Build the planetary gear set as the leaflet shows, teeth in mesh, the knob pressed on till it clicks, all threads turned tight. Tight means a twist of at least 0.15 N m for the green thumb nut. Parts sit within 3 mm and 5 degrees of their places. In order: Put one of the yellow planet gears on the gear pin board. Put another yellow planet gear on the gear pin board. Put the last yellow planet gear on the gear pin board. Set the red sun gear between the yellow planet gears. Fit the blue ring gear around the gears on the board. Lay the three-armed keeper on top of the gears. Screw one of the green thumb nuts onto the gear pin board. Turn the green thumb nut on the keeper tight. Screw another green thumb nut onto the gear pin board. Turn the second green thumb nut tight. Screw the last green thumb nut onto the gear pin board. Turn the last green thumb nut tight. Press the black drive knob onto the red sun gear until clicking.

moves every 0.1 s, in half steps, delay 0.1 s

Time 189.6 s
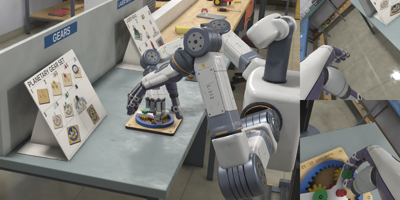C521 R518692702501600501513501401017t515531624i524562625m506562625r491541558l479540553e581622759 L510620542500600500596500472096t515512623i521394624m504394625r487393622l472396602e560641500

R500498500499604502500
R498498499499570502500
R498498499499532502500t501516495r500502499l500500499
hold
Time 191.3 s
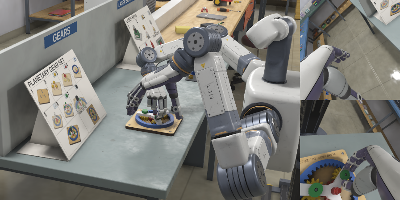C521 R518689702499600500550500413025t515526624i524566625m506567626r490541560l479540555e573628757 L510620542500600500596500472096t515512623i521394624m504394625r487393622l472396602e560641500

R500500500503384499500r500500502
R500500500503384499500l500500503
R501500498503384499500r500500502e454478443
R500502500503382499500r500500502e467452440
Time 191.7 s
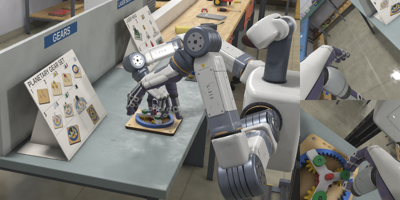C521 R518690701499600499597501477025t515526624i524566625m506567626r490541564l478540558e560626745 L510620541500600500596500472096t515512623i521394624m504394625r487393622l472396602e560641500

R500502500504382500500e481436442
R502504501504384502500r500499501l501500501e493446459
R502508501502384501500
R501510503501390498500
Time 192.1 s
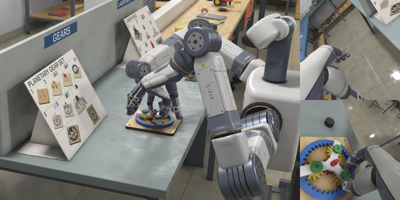C521 R518690701499600499582501557026t515526624i524566625m506567626r490541566l478539559e555616735 L510620541500600500596500472096t515512623i521394624m504394625r487393622l472396602e560641500

R499508502501428498500
R500502500502470501500
hold
hold
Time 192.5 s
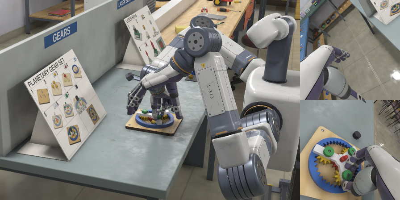C521 R518692702500600500541500591025t515526624i524566625m506567626r490540566l479539560e556614736 L510620542500600500596500472096t515512623i521394624m504394625r487393622l472396602e560641500

hold
R500502500500504500500t500505500i499496500m500494500
R500502500500514500500
R500502500498548499500t500505500i500496500m500494500e493504492
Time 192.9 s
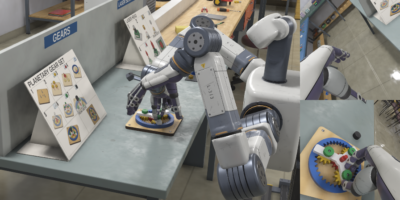C521 R518692701500600500542500591024t515527624i524566625m506566626r490540566l479539560e556614735 L510620542500600500596500472096t515512623i521394624m504394625r487393622l472396602e560641500

R500502500498584499500t500500499i500496500m500499499
R499500502500606500500t501507498i500498499m500497498
R500500500500612500500t503516495i499495498m500492496r500501498l500500498
R500500500500614500500t504523493i498492497m499488495r500500497e509516522
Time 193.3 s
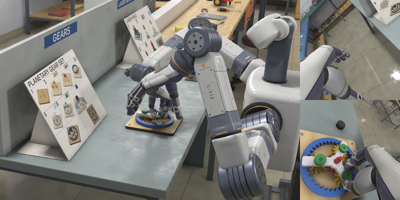C521 R518692702500600500581500558019t514528624i524563625m506564626r490540566l479539560e555617735 L510620541500600500596500472096t515512623i521394624m504394625r487393622l472396602e560641500

R500500500500614500500t504522493i498491497r500500497l501500497
R500500500500616500500t505524492i498490497m499488495r500500497
R502500501498616499500r500500497l501500497e545502550
R502500501497616501500r500500497
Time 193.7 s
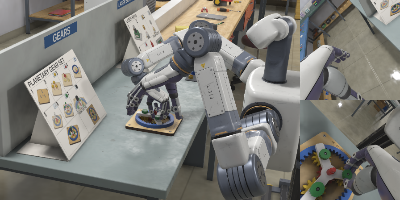C521 R518692702500600501598500480016t512531624i524562625m506562625r490540562l479539557e558620741 L510620542500600500596500472096t515512623i521394624m504394625r487393622l472396602e560641500

R501500498499616502500t509523492r500500497l500500498e570510567
R499500497500616500500t511523492m500487495r500500497l500500498
R500500500500614500500t513522492i497490496l500500498e586516566
R503500504500616500500t514522492i497488496m500492497r499501498l500501498e596514564
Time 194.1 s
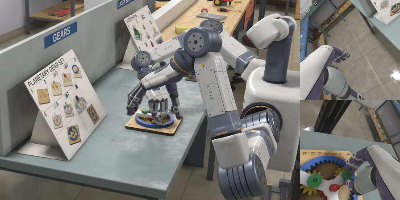C521 R518692701500600500552500415013t508533623i524562625m506560624r491540559l479539554e571621753 L510620541500600500596500472096t515512623i521394624m504394625r487393622l472396602e560641500

R508498506500616500500e599514557
R512498503500612500500t509520493m500494497l500501499e589490536
R513498502499604502500e575462514
R512496497499570502500m500495498r500502499l500501499e547460500
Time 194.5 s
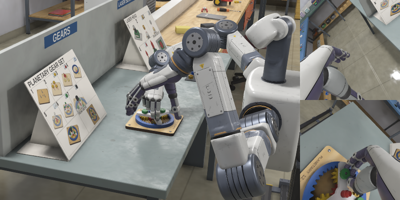C521 R517692702501600501482501402006t507538622i524563625m506555623r490541557l479541552e589622763 L510620542500600500596500472096t515512623i521394624m504394625r487393622l472396602e560641500

hold
R512498497
Rt513514496i498487496m499492497r500501499
R512500497503498499500
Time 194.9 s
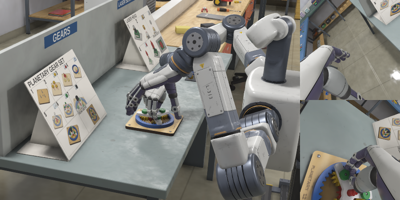C521 R517692702500600499443499418000t504544620i523561625m507555623r490542556l478542551e595617763 L510620542500600500596500472096t515512623i521394624m504394625r487393622l472396602e560641500

hold
hold
R512500499t513511496i498489496m500494496
Rt510498500i499497498m500503499r500499503l501499502e503508504
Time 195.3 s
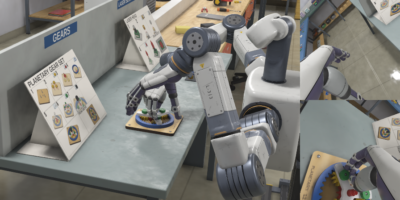C521 R517691702500600499443499418000t504545620i524561625m506555624r490543556l478542551e595617763 L510620542500600500596500472096t515512623i521394624m504394625r487393622l472396602e560641500

R510500498t507481504i500509500m500514501r500499504l500499503
R512498499t504470506i500514500m500517502r500498508l501498507e504514506
R513486502501494498500t505468506i501515501m500517502r500499505l500499504e508520511
R509478504503488499500t510472503i500508500r500500502e507524512
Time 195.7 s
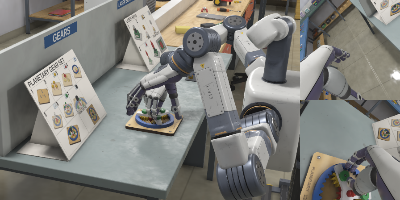C521 R517690701500600499443499418015t507537621i523568625m506567625r490541560l478540555e595618764 L510620542500600500596500472096t515512623i521394624m504394625r487393622l472396602e560641500

R505470513502464501500t507489501i500502500r500500502l500500502
R507474521501438498500t504500501
R512484530501416498500t500505500
R515494534500402500500r500500502
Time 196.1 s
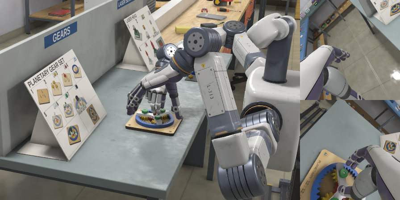C521 R520685705500600500471500404046t516514625i524576625m506576626r490541565l478539559e595624766 L510620542500600500596500472096t515512623i521394624m504394625r487393622l472396602e560641500

R516500536500394500500l501500501
R516500536500392500500e435504473
R515500534501392498500e435498469
R517500535503392499500e440486464
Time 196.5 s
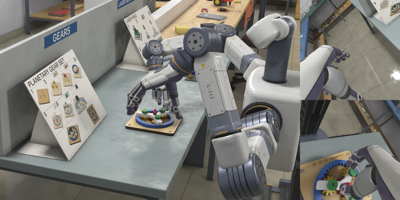C521 R523684712499600500543500410043t515518624i524576625m506576626r490541566l479539560e585628763 L510620542500600500596500472096t515512623i521394624m504394625r487393622l472396602e560641500

R516500536503392499500e448484466
R515500538503392499500
R516500536503390499500e469488476
R516500536503392499500e482472478
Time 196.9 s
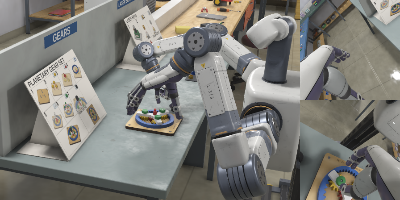C521 R526684719499600499594501465043t515518624i524576625m506576626r490541566l479539560e575626757 L510620542500600500596500472096t515512623i521394624m504394625r487393622l472396602e560641500

R516500536503392499500e495452478
R518500537503392499500e508448484
R517498539503392499500e523462498
R517498539503392499500e537466507
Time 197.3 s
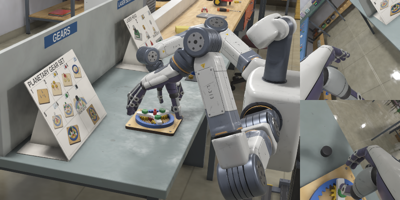C521 R530685727500600499592501539043t515518624i524576625m506576626r490541566l479539560e574618754 L510620541500600500596500472096t515512623i521394624m504394625r487393622l472396602e560641500

R517500539502392501500e550472515
R516500536502394501500e566486529
R516500536502392501500e580506541
R516500536502394501500e597530551
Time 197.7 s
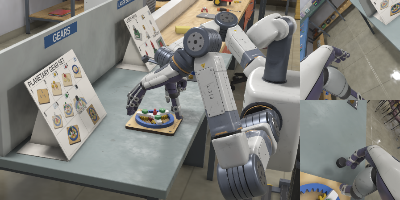C521 R533685735500600499539501592043t515518624i524576625m506576626r490541566l479539560e584614758 L510620541500600500596500472096t515512623i521394624m504394625r487393622l472396602e560641500

R518500537502394501500
R516500536501394503500
R517502535501396503500e640596545
R516506532502406501500e631610532
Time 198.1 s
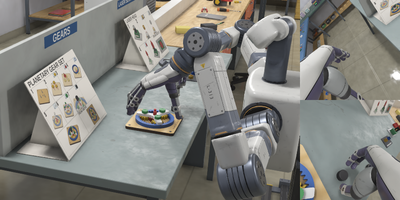C521 R536685742500600499465501594043t515518624i524576625m506576626r490541566l479539560e607623768 L510620542500600500596500472096t515512623i521394624m504394625r487393622l472396602e560641500

R510518525502432501500
R506524516501460503500
R502518505499480502500
hold
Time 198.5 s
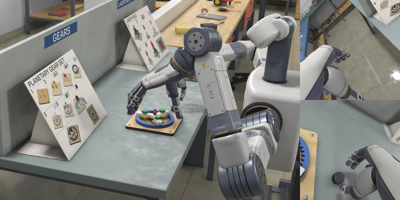C521 R538688746500600500429500570043t515518624i524576625m506576626r490541566l479539560e627640772 L510620542500600500596500472096t515512623i521394624m504394625r487393622l472396602e560641500

R500500500500500500500
hold
hold
R499520502
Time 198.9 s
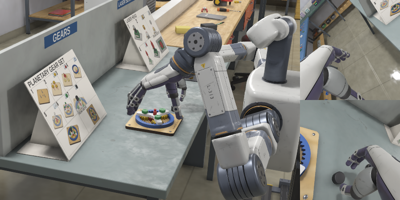C521 R538688746500600500428500570043t515518624i524576625m506576626r490541566l479539560e628641772 L510620542500600500596500472096t515512623i521394624m504394625r487393622l472396602e560641500

R501538503
R502546501
R503542499
R501532498
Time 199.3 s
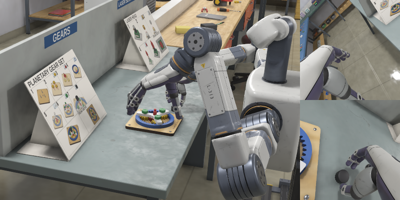C521 R538695747500600500428500570043t515518624i524576625m506576626r490541566l479539560e628643772 L510620542500600500596500472096t515512623i521394624m504394625r487393622l472396602e560641500

R501524498
hold
hold
R500500500
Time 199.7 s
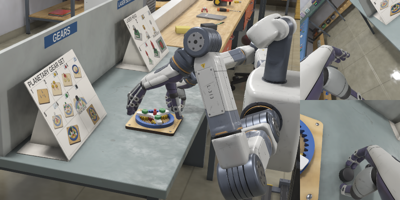C521 R539700746500600500428500570043t515518624i524576625m506576626r490541566l479539560e628643772 L510620542500600500596500472096t515512623i521394624m504394625r487393622l472396602e560641500

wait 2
R499500502500502500500t500505500i500495500m500495500
R499498502500506500500
R499498502i500495500m500494500
R499500502500504500500t500504500i500495500m500494500
R498500504i500495500m500494500
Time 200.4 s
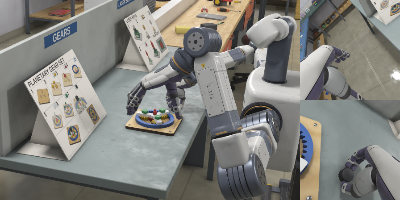C521 R538700747500600500430500572033t515522624i524570625m506570626r490541566l479539560e627643772 L510620542500600500596500472096t515512623i521394624m504394625r487393622l472396602e560641500

Rt500504500i500495500m500494500
R497500501t500499500i500494500m500499500
R497500501t500504499i500498499m500498498
Rt501513497i499495498m500494497r500500498l500500498
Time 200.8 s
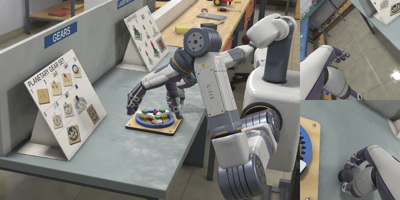C521 R538699747500600500431500572028t515522625i524565626m506566626r490541566l479539560e627643772 L510620542500600500596500472096t515512623i521394624m504394625r487393622l472396602e560641500

R500496500t502521494i499493497m500491496r500500497
R500478500t501516496i499494498m500493498l500500497
R497456496i499493498r500500497
R490432484i499492498r500500497l501500498
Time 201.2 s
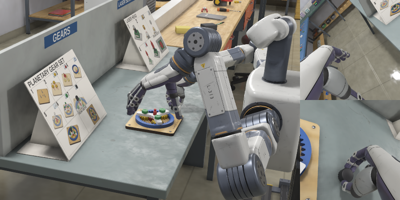C521 R538698747500600500431500572025t516525624i524566625m506565625r490541564l479539558e627642772 L510620542500600500596500472096t515512623i521394624m504394625r487393622l472396602e560641500

R480420468m499492497r500500497l501501498
R464428445
R453448426t501516496r500500497l500500498
R445470411m500492497l500500498
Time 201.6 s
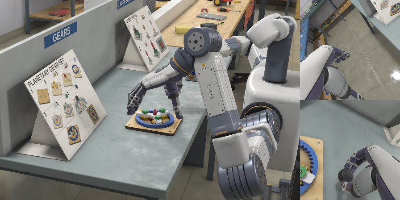C521 R533682739500600500431500572025t515525624i524566625m506565625r490541560l479540555e619635772 L510620542500600500596500472096t515512623i521394624m504394625r487393622l472396602e560641500

R442488408t501517496i498491498m500491497r500501497l500500498
R442498408500500500500t502519495i498490497m500490496l500501498
R447502412t502520494
R458508431r499501499
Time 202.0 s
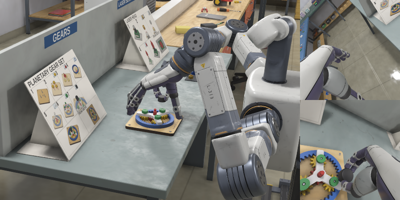C521 R521679720500600500431500572025t515525624i523565625m506565625r491541557l479541552e596622766 L510620542500600500596500472096t515512623i521394624m504394625r487393622l472396602e560641500

R472512453i499490497r499501499l500501499
R486510478
hold
hold
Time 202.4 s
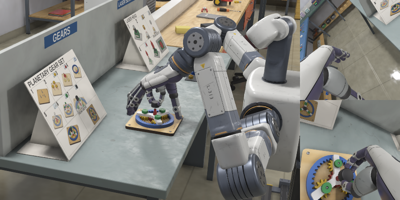C521 R516681712500600500431500572025t516525624i524565625m506565625r490542556l478542551e583619759 L510620541500600500596500472096t515512623i521394624m504394625r487393622l472396602e560641500

hold
hold
R500510500
R500520500
R500524500
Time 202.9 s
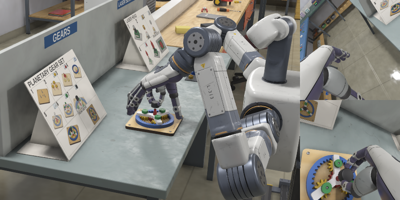C521 R516682712500600500431500572025t516525624i524565625m506565625r490542556l478542551e583619759 L510620542500600500596500472096t515512623i521394624m504394625r487393622l472396602e560641500

R500522500
R501520498
R500518500
R500518500
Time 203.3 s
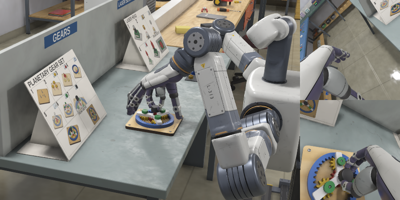C521 R516686712500600500431500572025t516525624i524565625m506565625r490542556l478542551e581622760 L510620542500600500596500472096t515512623i521394624m504394625r487393622l472396602e560641500

R500524500
hold
R500520500
R500512500
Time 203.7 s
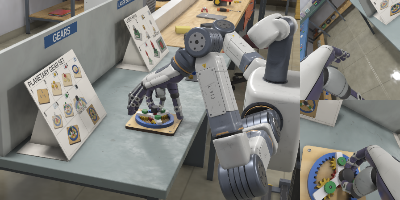C521 R516687712499600500431499572025t515525623i524565625m506565624r490542556l478542551e581622760 L511620541500600500596500472096t515512623i521394624m504394625r487393622l472396602e560641500

R500502500
R500496500
R501490498
R501490498
